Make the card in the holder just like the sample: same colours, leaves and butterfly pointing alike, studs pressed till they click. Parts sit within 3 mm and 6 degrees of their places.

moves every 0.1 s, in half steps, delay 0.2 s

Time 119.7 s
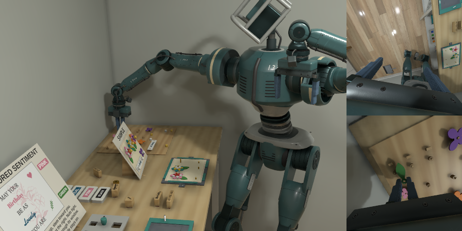C519 R425690747500600500595500469014e489595736 L594597559500600500423500564110e661571543

R540504524500490500500
R525506515500494500500
R508508506
R500510500
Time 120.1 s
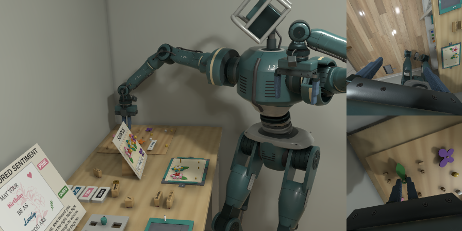C519 R434691752500600500597500477014e491588738 L594597559500600500423500564110e661571543

R500510500
R500508500
R500504500500500500510
R500502500500500500507
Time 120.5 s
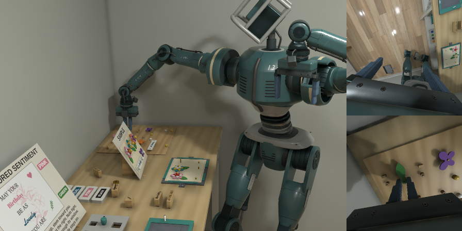C519 R434693753500600500597500477014e491589738 L594597559500600500423500564110e661571543

hold
hold
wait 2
R500502500502492499500
R500504500502486499489
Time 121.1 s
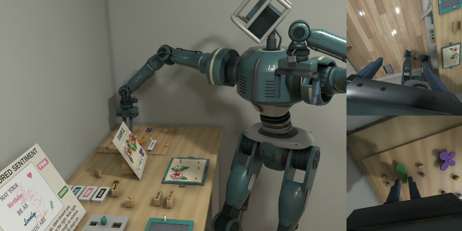C519 R434693753500600500597500477021e490589738 L594597559500600500423500564110e661571543

hold
hold
hold
hold
